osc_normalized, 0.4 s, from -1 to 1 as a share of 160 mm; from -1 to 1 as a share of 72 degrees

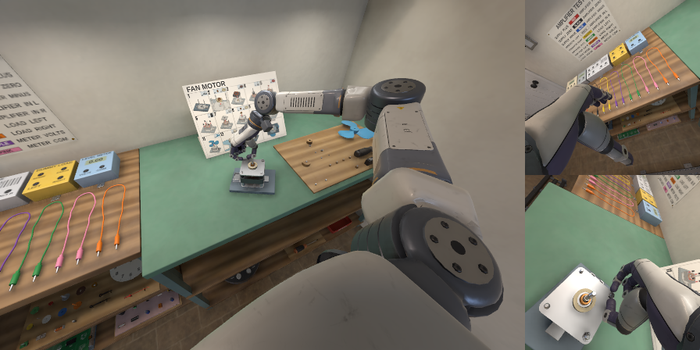R 558 -287 83, -11 -1 -99, 50 86 -7, 5, tips 17 31 106, 20 58 108, 6 45 63, -10 42 56, -22 42 51. L 380 400 304, 0 0 -100, -100 0 0, 96, tips 15 12 123, 21 -106 124, 4 -106 125, -13 -107 122, -28 -104 102. Base. Camera 114 -47 530, 55 -40 -73, -59 -81 0

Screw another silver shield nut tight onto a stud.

[-0.009, 0.013, 0.001, 0.075, -0.001, 0.666, 0.91, 0.000, 0.011, -0.001, -0.006, 0.014, 0.000, 0.000, -0.008, 0.061, 0.001, -0.012, 0.050, -0.002, -0.014, 0.027, 0.000, 0.000, 0.000, 0.000, 0.000, 0.000, -1.00, 0.000, 0.000, 0.000, 0.000, 0.000, 0.000, 0.000, 0.000, 0.000, 0.000, 0.000, 0.000, 0.000, 0.000, 0.000, 0.000, 0.000, 0.000]
